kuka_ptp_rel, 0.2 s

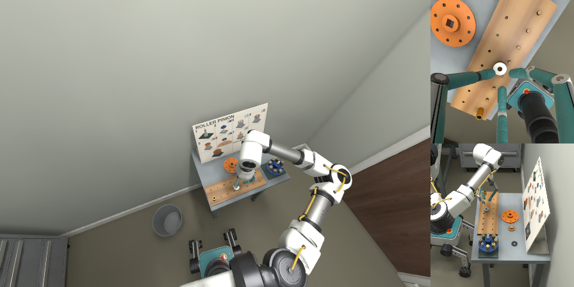R joints 97 60 -69 122 -82 107 56, 418 -208 914, 0 0 -100, -99 -11 0, 25, tips 0 -19 200, 16 9 200, -16 9 199. Torso joints 218. Base. Camera 195 -26 1724, 50 -12 -86, -24 -97 0

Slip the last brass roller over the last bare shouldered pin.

PTP_REL {A1 1.07, A2 -6.77, A3 -2.79, A4 1.16, A5 -0.60, A6 -1.48, A7 0.27}
GRIP(24.5)
